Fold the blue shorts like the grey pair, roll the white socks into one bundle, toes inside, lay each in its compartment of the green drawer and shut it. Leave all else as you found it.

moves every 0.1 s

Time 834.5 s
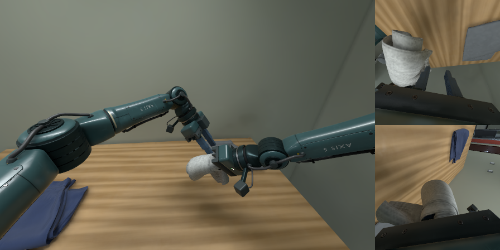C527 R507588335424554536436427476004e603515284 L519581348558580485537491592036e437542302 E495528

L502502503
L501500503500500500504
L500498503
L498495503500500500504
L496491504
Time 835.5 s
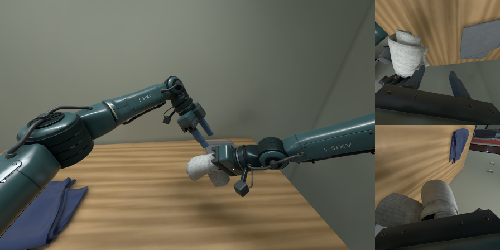C527 R507588335424554536436427476004e602515284 L515574352558580485537491592060e439538301 E495528

L490493500
L489495498500500500509
L486496498501499500500
L485497497501499500509
L485498497501499500500
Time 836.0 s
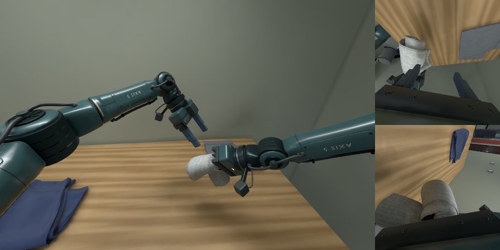C527 R507588335424554536436427476004e603515284 L509571351558580486536490593086e431537301 E495528

L486498496501499499509
L488498497
L490498498
L495499499
hold
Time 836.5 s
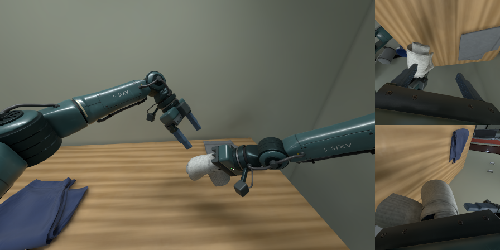C527 R507588335424554536436427476004e603515284 L503570350559580488535489593095e424537300 E495528

hold
hold
hold
hold
hold
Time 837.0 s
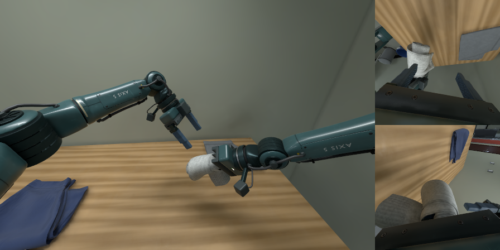C527 R507588335424554536436427476004e602515284 L503570350559580488535489593095e424537300 E495528

hold
hold
hold
hold
hold
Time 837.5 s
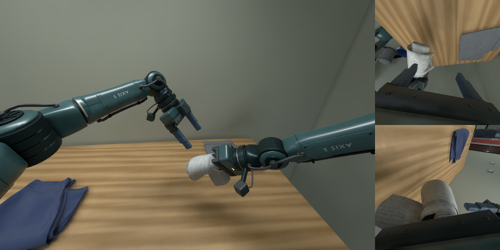C527 R507588335424554536436427476004e602515284 L503570350559580488535489593095e424537300 E495528

hold
hold
hold
hold
hold
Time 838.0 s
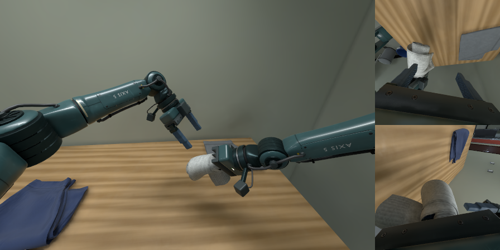C527 R507588335424554536436427476004e602515284 L503570350559580487535489593095e424537300 E495528

hold
hold
hold
hold
hold
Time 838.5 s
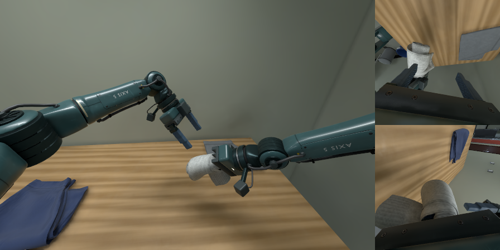C527 R507588335424554536436427476004e602515284 L503570350559580488535489593095e424537300 E495528

R500500500502498498500e504505500 L499501499
R500500500505496497500 L499501497
R500500500509493496500 L499501496
R500500500513491495500 L498501496
R500500500517488492500 L497501496
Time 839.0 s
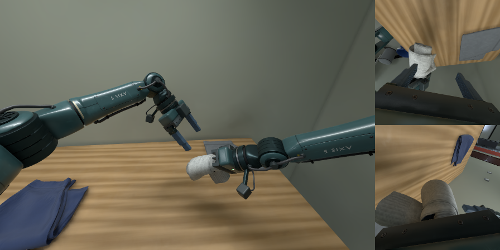C527 R507588335424554536435434462004e604517284 L503571348559580487535489593095e422537299 E495528

R500500500521485490500 L497501496501500500503
R499500500524483489500e505508500 L498501495
R500500500526481489500 L497501494500500500500
R501500500529480488500 L497501494
R500499500530479486500 L497501494
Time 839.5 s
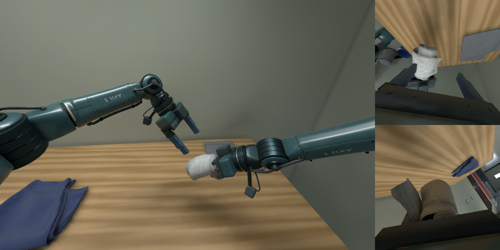C527 R507588335424554536447481417004e604518284 L501571345559580488535488593098e419538298 E495528

R501500500530479486500 L498501495
R500500499530478486500 L497501494
R500501499529479487500 L496502494
R500500500528480488500 L497502494
R500500500525483489500 L498501495
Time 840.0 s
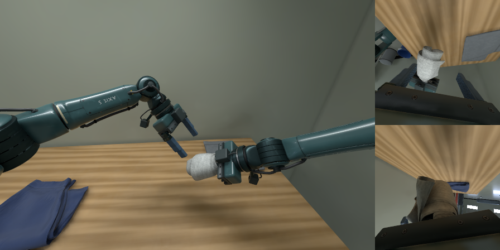C527 R507588335424554535485538409004e604517284 L499572342559580488535488593098e415538297 E495528

R500500500522485490500 L498501496
R500500500519487492500 L498501496
R500500500515489493500 L498501496
R500500500510493495500 L499500497
R500499500506495497500 L499500498
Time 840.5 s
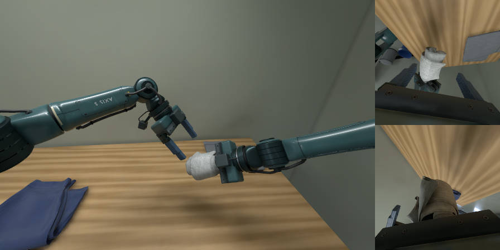C527 R507588335424555536508562422004e604517284 L498572340559580488535488593098e412538296 E495528

hold
R500500500
hold
hold
hold
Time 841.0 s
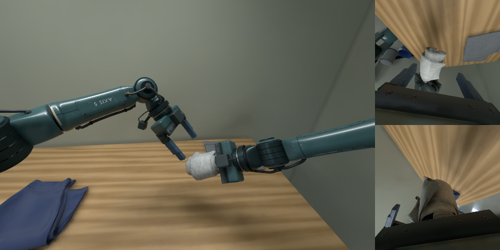C527 R507588334424555535510563423004e603517284 L498572340559580488535488593098e412538296 E495528

R500500500501500500500
hold
hold
hold
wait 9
R500500500497502501500 L500501498501499499503
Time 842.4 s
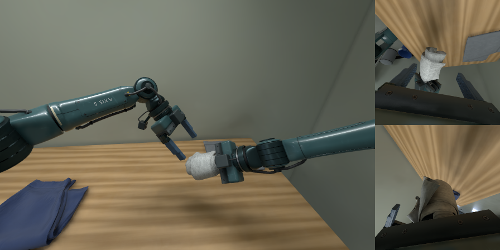C527 R507588335424554536510564424004e604518284 L498572340559580488535488593098e412538296 E495528

R500500500493505503500 L500502496503498499500
R499500500488508505500 L500502495505497499500
R500500500484512507500 L501502495506496498500
R500499500479515509500 L501503494506495498500
R500500500476517511500 L501503494506495498500
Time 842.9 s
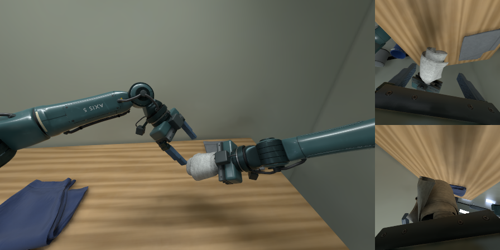C527 R507588334424555536488542410004e604517284 L499574337561579499529479593101e406538294 E495528

R500500500475518512500 L502503494506496498503
R500500500474518512500 L502504494506496497500
R500500500477516510500 L501504494505496498500
R500500500481514508500 L500504494504497498500
R500500500486510506500 L501504496503498499500
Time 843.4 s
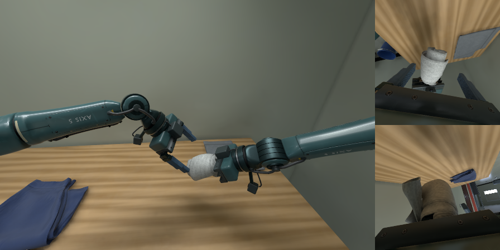C527 R507588334424555536456497410004e604518284 L500576334564576511521469593104e400538291 E495528

R500500500491507504500 L502506498502498499500
R500500501495503502500 L502507500
L504509500
R500499500500500500500 L508512501
L511515502
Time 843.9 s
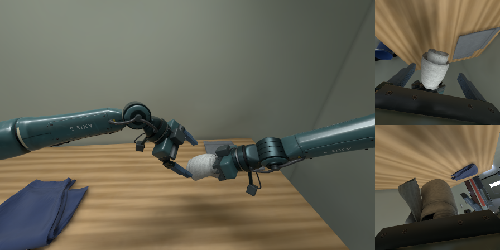C527 R507588335424555535451487414004e603516284 L501579333565575513519467592104e401540291 E495528

L513516503
L513517503501500500500
L514517503
L514516502
L513514502
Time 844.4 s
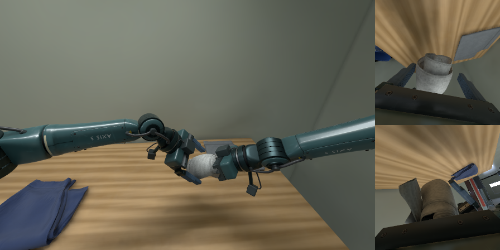C527 R507588334424555535451488414004e603516284 L508588335565575514519466592104e407543295 E495528

L511513502
L508509502
L505506502
hold
hold
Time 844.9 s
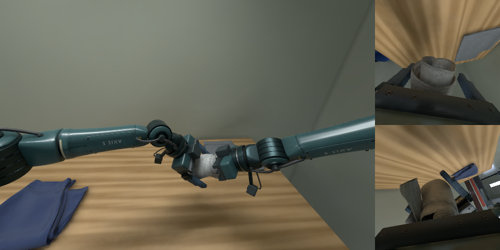C527 R507588334424555535451488414004e603516284 L513593336565575514519466592104e410545296 E495528

L500500500500500500491
hold
hold
hold
L500500499500500500490
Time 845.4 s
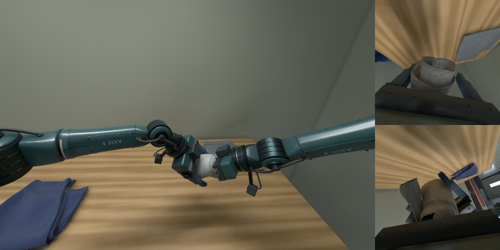C527 R507588334424555535451488414004e603516284 L513593336565575514519466592095e410545296 E495528

hold
hold
hold
L500500501500500500491
hold
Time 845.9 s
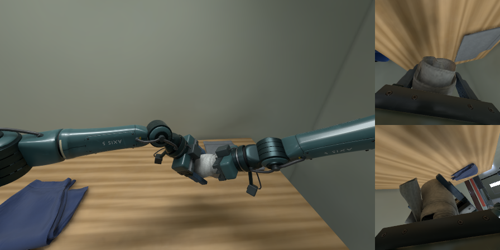C527 R507588334424555535451488414004e603516284 L513593336565575514519466592081e410545296 E495528

L500500500500500500497
hold
hold
L500500500500500500492
hold
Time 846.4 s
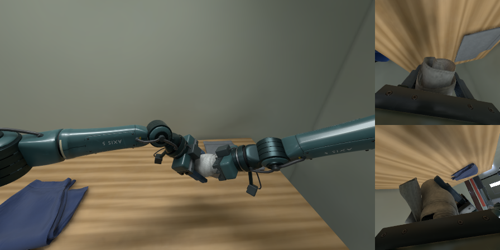C527 R507588335424555536451488414004e603516284 L513594335565575514519466592066e410545296 E495528

hold
hold
L500499501500500500490
hold
hold
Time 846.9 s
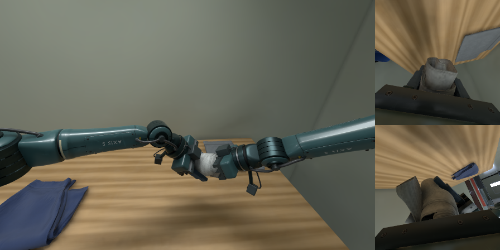C527 R507588335424555536451488414004e603516284 L513594335565575513520467592057e410545296 E495528

hold
hold
hold
hold
hold
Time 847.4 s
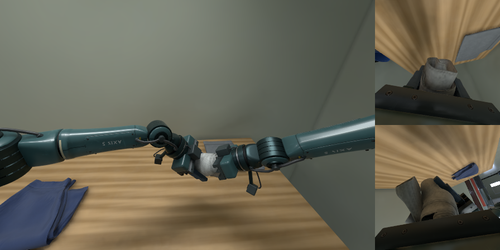C527 R507588335424555536451488414004e603516284 L513594335565575514520466592057e410545296 E495528

hold
hold
hold
hold
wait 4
L500500500
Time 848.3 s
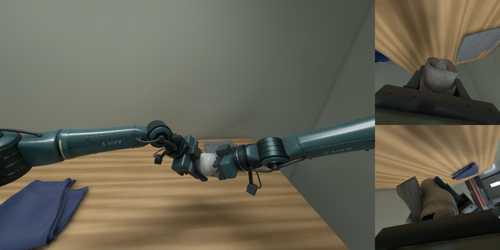C527 R507588335424555536451488414004e603516284 L513594335565575514520466592057e410545296 E495528

L499501498
R499501498 L499501496
R499501499500500500510 L499501496
R500501500500500500504
hold
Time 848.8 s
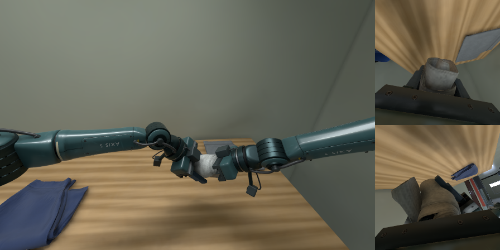C527 R507588334424555535451488414011e604517284 L512594334565575514519466592058e409545296 E495528

R500499501
R500499501500500500507
hold
hold
hold
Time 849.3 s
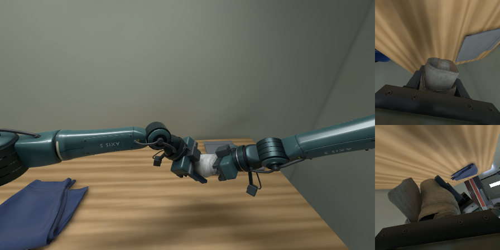C527 R507588334424555535451488414010e603516284 L512594334565575514519466592057e409545296 E495528

L500500499500500500497
R501499500
R503498500 L500500499500500500496
R504497499
R505497499500501500500 L499501500500500500495
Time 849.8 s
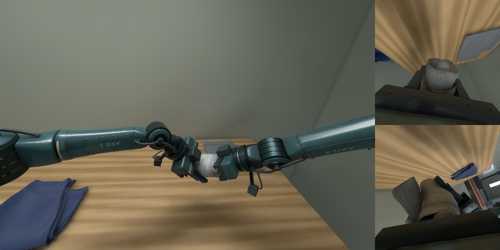C527 R508587334424555535451488413009e602514283 L513594333565575514519467592055e410545296 E495528

R506496499
R508495498e502493492 L497502501500500501493
R508494498e502492491 Le499497499
R509494498e501490491 L496503501
R508495498e500489492 L496503501500499500494
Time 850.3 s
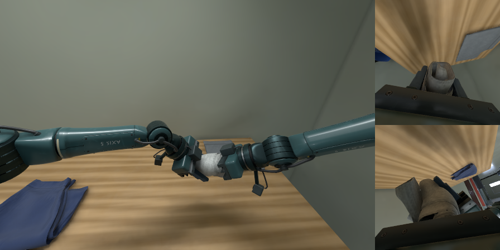C527 R510585333424555535451487414009e603511280 L513593333565575514520466592049e410544296 E495528

R507496498
R505497499
hold
hold
hold
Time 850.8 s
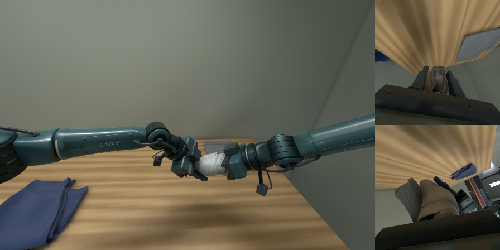C527 R512585332424555535451487414011e602509279 L512594334565575514519466592044e409544296 E495528

hold
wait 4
L502499499
L503498498
L504498498
L504498497
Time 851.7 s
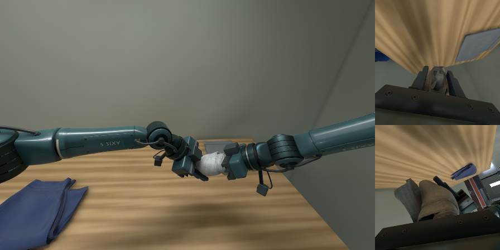C527 R512584332424555535451488414011e602508279 L513593333565575514519467592044e410544296 E495528

hold
L503498498500501500500
hold
L502499498500501500490
L502499498
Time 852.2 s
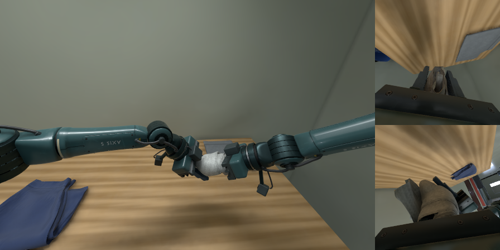C527 R512584332424555535451488414010e602508278 L513593333564575514519467592038e410544296 E495528

hold
hold
R500500502500500500503 L503499497500500500490
R499500502500500500504
R499500503501501500503
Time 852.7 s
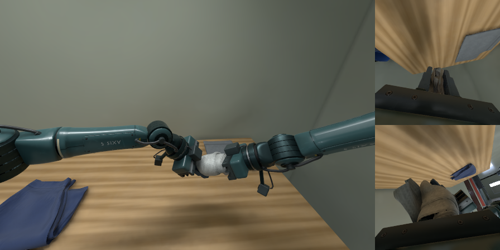C527 R512584332424555535451487414011e602507278 L513593334564575514518467593028e410543296 E495528

R499501503501501500497
hold
R499500502500500500504
hold
hold
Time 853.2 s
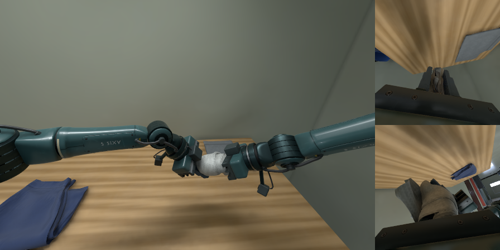C527 R512584332424555535451487414009e602508278 L513593333564575514518467592027e410543296 E495528

L503499497500501500490
hold
hold
hold
R499501502501500500504 L503498497500501499490
